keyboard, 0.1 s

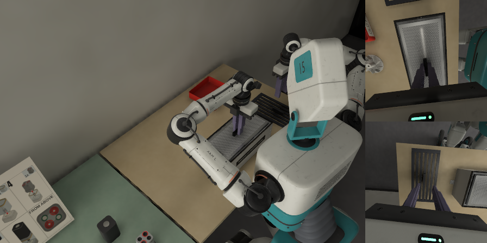R 393 1004 1135, 0 100 0, -75 0 -66, 42. L 174 1015 922, 0 100 1, 72 0 -69, 11. Base. Camera 1147, -4 72 69, 100 5 0

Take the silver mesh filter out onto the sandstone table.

R> a8 r2 s8 e4 L> a8 r8 s8 q3 x11
